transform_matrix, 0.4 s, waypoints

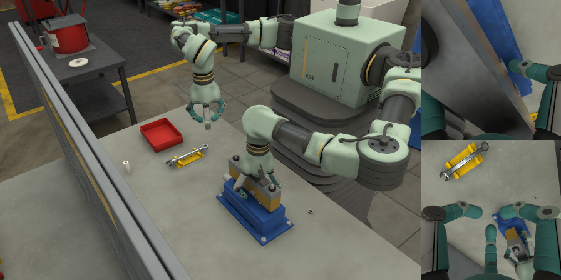R 459 -126 189, 0 0 -100, -50 86 0, 29, tips 0 -23 132, 20 11 133, -20 11 133. L 460 110 81, 4 0 -100, 100 0 4, 60, tips 0 38 140, 34 -19 140, -33 -19 140. Base. Camera 893 621 777, -40 -69 -60, -83 55 -7
right matrix: -0.864 -0.503 -0.001 0.459 -0.503 0.864 0.003 -0.126 -0.001 0.003 -1.000 0.189; gripper: 0.029; thumb: 0.000 -0.023 0.132; index: 0.020 0.011 0.133; middle: -0.020 0.011 0.133
left matrix: -0.003 0.999 0.040 0.460 1.000 0.003 -0.001 0.110 -0.001 0.040 -0.999 0.081; gripper: 0.060; thumb: 0.000 0.038 0.140; index: 0.034 -0.019 0.140; middle: -0.033 -0.019 0.140
base: 0.000 0.000 0.000

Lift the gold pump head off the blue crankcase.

right middle: -0.019 0.011 0.133
left matrix: -0.003 0.999 0.040 0.461 1.000 0.003 -0.002 0.109 -0.002 0.040 -0.999 0.077; gripper: 0.042; thumb: 0.000 0.027 0.133; index: 0.023 -0.013 0.133; middle: -0.022 -0.013 0.133
